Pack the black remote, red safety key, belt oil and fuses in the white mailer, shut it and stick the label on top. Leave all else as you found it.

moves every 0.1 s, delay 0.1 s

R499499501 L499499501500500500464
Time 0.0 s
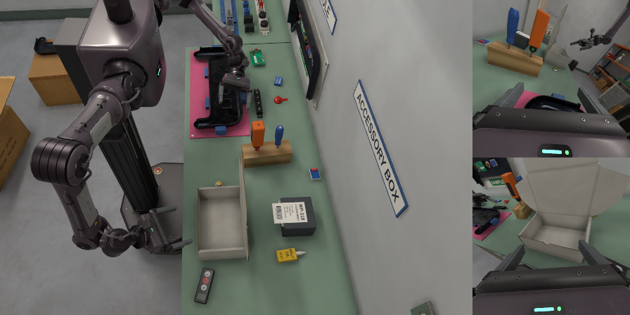C556 R461762360575548546547510412110e410655349 L501771495494524403406466498110e448709596

L503498506502498500500
L510496514505494501500
L515494522508491502500
L520494528510488502500
L522496530511486502500
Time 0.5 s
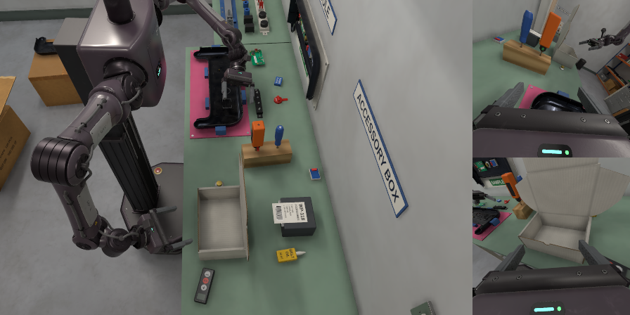C556 R461762360575548546547510412110e410655349 L507770502503533405408465485110e446705599

L521498530511485502500
L521501529510485502500
L520503528510485502500
L519505528511485502500
L519507528511486502500
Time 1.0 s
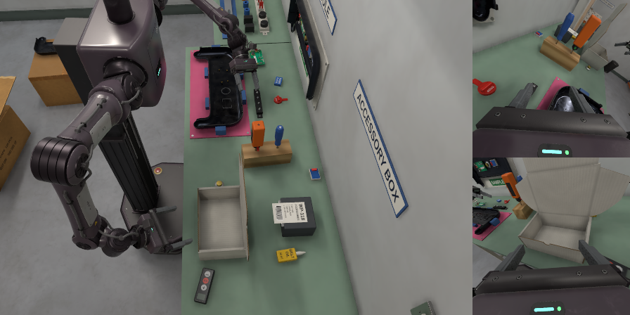C556 R461762360575548546547510412110e410655349 L518770518527551418418468453074e440696604

L520509529511486502500
L520510530511485502500
L520510531511485502500
L520511532511486503500
L520512532511486503500
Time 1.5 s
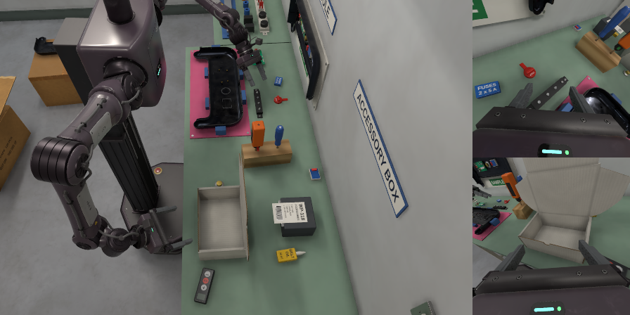C556 R461762360575548546547510412110e410655349 L530775534543568441436477427074e439693605

L521512532511486502500
L522513533511485502500
L522514534511485503500
L522514533510485502500
L522514532510485501500
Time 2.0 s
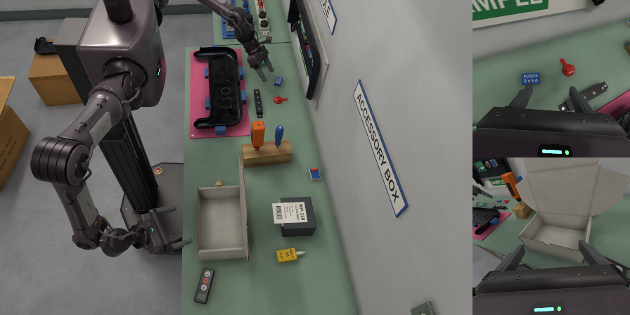C556 R461762360575548546547510412110e410655349 L542783552552580469460491409074e442697603

L521518522508488500500
L519522508504493499500
L516523499
L513520496
L508512497
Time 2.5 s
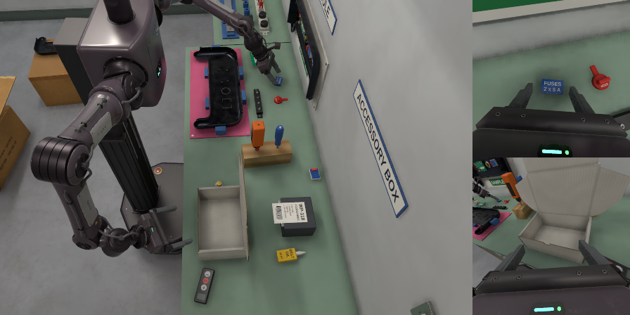C556 R461762360575548546547510412110e410655349 L553794559555582485474500404074e450706597

L502504499
hold
hold
hold
hold
hold
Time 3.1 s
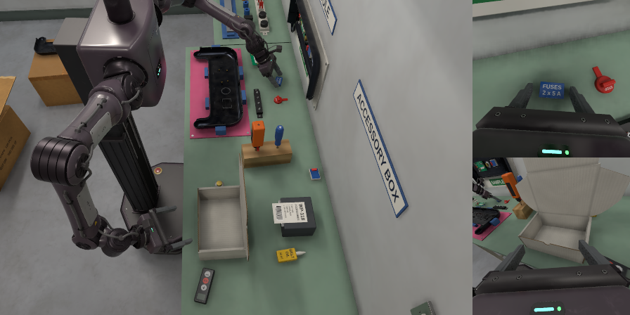C556 R460762360575548546547510412110e410655349 L554796558556582485474500404074e452709595

L499499501
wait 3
L500500500
L501501499500500500471
hold
hold
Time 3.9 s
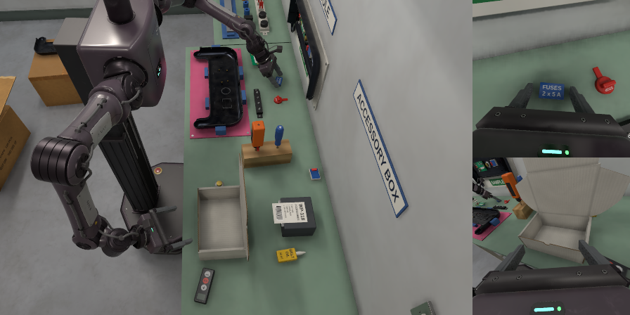C556 R461762360575548546547510412110e410655349 L555797558555582485474500404074e452709595

hold
hold
hold
L498497501
L495486502
